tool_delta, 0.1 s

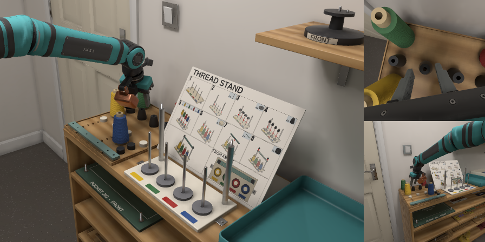R -131 567 1256, 14 93 35, 93 0 -36, 42. Camera 648, 2 46 89, 100 -4 0

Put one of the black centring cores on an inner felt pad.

R499501502
